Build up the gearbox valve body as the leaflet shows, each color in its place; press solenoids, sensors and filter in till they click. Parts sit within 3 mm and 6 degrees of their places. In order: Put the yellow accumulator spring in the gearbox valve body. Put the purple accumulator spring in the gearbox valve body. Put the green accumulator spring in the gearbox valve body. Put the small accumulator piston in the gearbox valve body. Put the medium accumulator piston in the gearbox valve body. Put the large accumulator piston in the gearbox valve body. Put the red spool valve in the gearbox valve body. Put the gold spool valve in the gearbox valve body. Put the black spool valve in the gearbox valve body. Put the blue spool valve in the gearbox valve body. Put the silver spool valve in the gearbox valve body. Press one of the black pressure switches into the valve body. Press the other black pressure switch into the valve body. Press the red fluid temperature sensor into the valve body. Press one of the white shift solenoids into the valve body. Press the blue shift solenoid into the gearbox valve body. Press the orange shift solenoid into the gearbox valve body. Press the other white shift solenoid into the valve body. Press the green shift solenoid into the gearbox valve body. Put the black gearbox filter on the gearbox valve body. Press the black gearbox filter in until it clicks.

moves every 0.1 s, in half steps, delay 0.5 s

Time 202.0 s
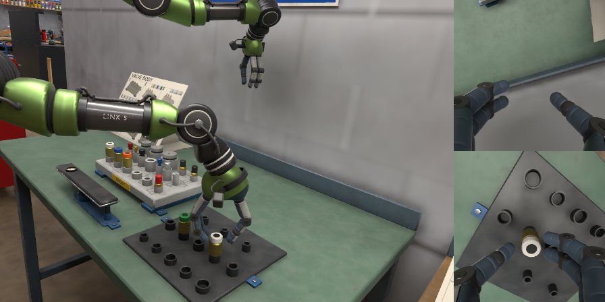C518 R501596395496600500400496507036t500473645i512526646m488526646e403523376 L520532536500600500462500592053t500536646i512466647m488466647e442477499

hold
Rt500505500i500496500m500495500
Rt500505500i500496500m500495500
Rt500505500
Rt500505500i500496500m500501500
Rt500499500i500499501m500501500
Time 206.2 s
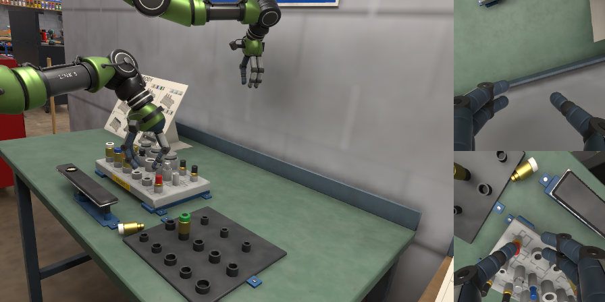C518 R453579445499600501400499510034t500474646i512525647m488525647e388524374 L520532536500600500462500592053t500536646i512466647m488466647e442477499

R494520455507544495500
R492520456509544495500
R493520458509544496500
R493520458511544496500
R493520460513542495500
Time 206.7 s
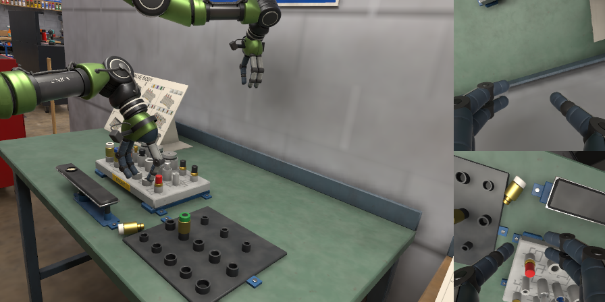C518 R452582435502600503410501543039t500471646i512527647m488527647e386524370 L520532536500600500462500592053t500536646i512466647m488466647e442477499

R492522460515542494500
R492524460517542494500
R490526461519540493500
R490528463519538493500
R490530467519534495500
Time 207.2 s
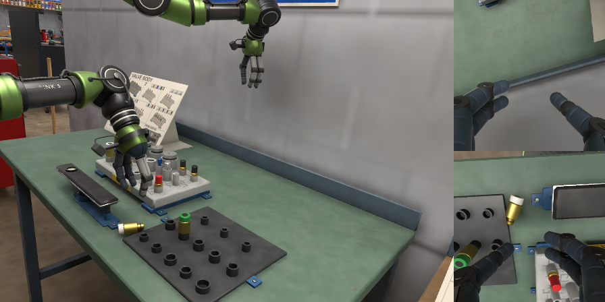C518 R451587427507599508426499568039t500471646i512527647m488527647e382524366 L520532536500600500462500592053t500536646i512466647m488466647e442477499

R493532475518528496500
R493530481514520497500
R496520491
hold
hold
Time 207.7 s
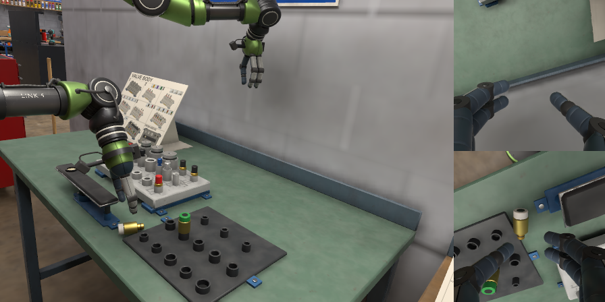C518 R450593418516597519453491588039t500471646i512527647m488527647e376523360 L520532536500600500462500592053t500536646i512466647m488466647e442477499

hold
hold
hold
hold
R496500500
